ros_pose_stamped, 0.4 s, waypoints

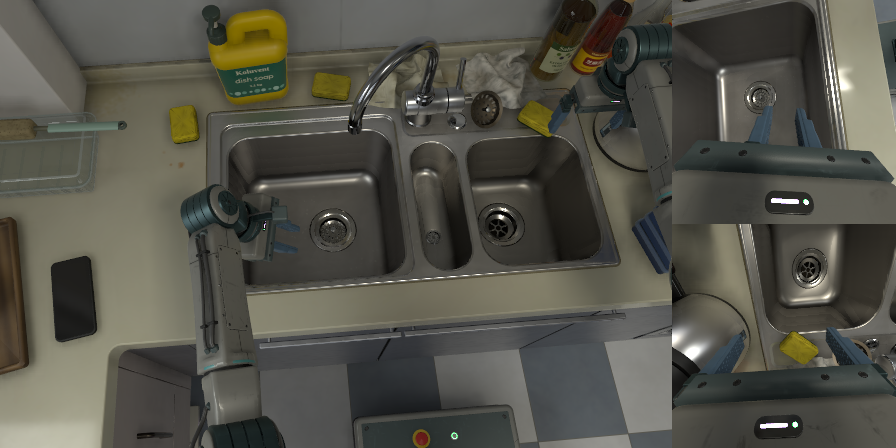R 724 -239 940, 0 0 -100, 0 100 0, 110. L 563 331 872, 5 -54 -84, -97 17 -17, 30. Camera 216 277 1798, 37 -3 -93, -8 -100 0
right_pose: {position: {x: 0.7243, y: -0.2394, z: 0.9403}, orientation: {x: 0.000, y: -1.000, z: 0.001, w: 0.001}}
right_gripper: {position: 0.1100}
left_pose: {position: {x: 0.5626, y: 0.3314, z: 0.8715}, orientation: {x: 0.600, y: -0.749, z: 0.236, w: 0.153}}
left_gripper: {position: 0.0299}

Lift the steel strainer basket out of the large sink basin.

right_pose: {position: {x: 0.7245, y: -0.2392, z: 0.9406}, orientation: {x: 0.000, y: -1.000, z: 0.001, w: 0.001}}
left_pose: {position: {x: 0.6572, y: 0.2764, z: 0.8103}, orientation: {x: 0.729, y: -0.615, z: 0.231, w: 0.192}}
